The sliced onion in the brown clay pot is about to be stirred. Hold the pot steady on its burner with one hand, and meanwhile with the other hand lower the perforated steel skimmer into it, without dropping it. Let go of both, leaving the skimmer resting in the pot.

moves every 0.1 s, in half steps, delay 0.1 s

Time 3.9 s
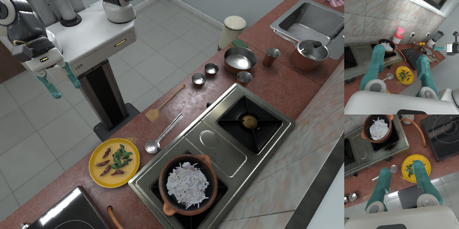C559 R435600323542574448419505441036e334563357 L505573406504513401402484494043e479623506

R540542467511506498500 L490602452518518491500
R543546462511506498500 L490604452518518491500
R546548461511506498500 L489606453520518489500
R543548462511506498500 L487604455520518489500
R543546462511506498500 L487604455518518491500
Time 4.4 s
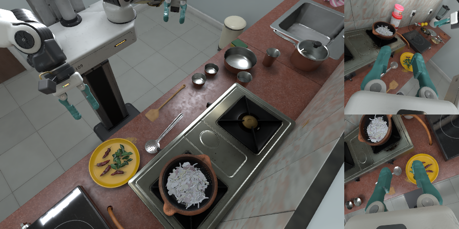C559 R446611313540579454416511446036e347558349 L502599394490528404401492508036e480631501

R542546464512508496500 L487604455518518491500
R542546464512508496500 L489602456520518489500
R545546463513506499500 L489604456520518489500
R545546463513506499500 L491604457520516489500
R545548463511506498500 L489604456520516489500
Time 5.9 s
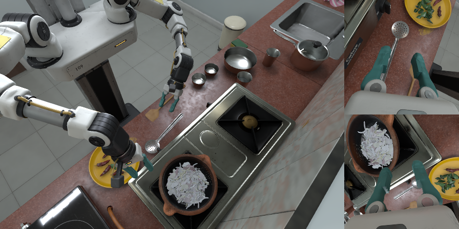C559 R481649284537589475410529469036e387583323 L494680359463571440415501553036e500637469

R534538472508504498500 L494596459517516490500e505514416
R526530479507504497500 L494580467514512490500e501510425
R517520485504504498500 L495556475510508492500e498506443
R510510492 L499530487506504495500
L501510496
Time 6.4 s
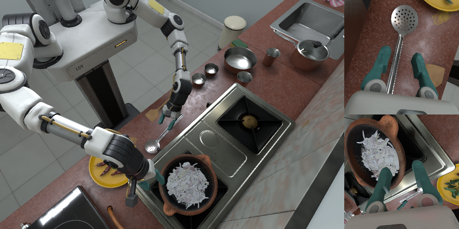C559 R488657277537591480409532474036e400594323 L493701350462581454423499563036e501640449

R499500502500500500500
R498498503
hold
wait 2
R496496502
hold
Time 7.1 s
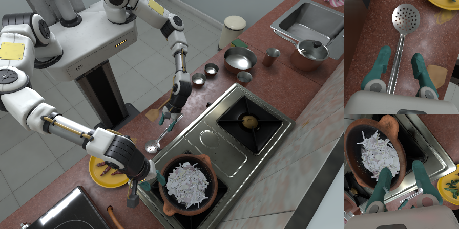C559 R488657277537591480409532474036e400595323 L493701349463581454422500563036e501640449

R498496503
hold
hold
hold
Le509488497
Le520470492
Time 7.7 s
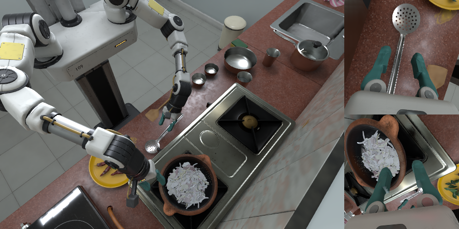C559 R488657277537591480409532474036e400595323 L493701350463581455422500563036e501640449

L499496502e528456488
Le527452485
R502506501 L496506499e515470481
R506516499 L493518495
R511530495 L490538490
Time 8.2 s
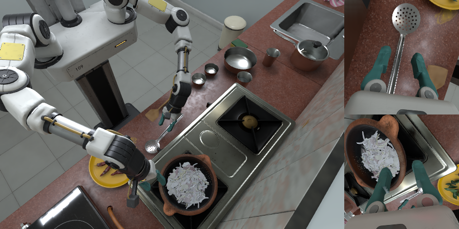C559 R489658277537591481409532474036e400595323 L493702349463581454422500563036e506631447

R516542494 L486554485
R517544493 L485556487
R516540494 L490550490
R512530496 L492540497
R509524497 L494528501
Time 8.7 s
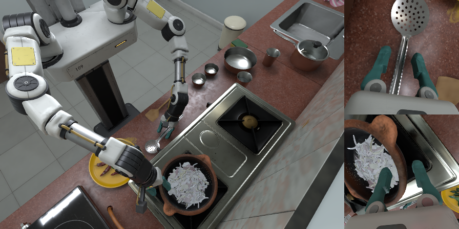C559 R493668275537591481409532474036e407602325 L490715346462581455423499563036e502637440

R506514499 L498516503
hold
hold
R500500500500500500471 L499510502501500498490
L499508502501500498490
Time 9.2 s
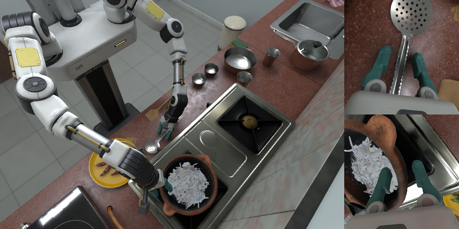C559 R494671274537591481409532474036e410605326 L490717346463580454422500563036e501639439

L499508502501500498490
hold
R499498502 L499508502500500500490
L499508502501500498490
R499498502500500500497 L499508502501500498490
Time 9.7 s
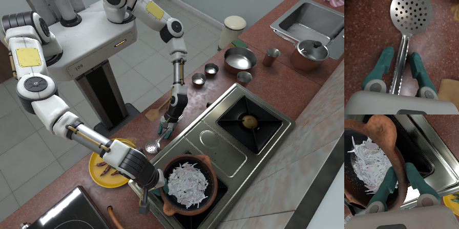C559 R494671274537591481409532474009e411606326 L490717346463580454422500563027e501639439

L499508502501500498490
L500508500500500500491
hold
hold
hold
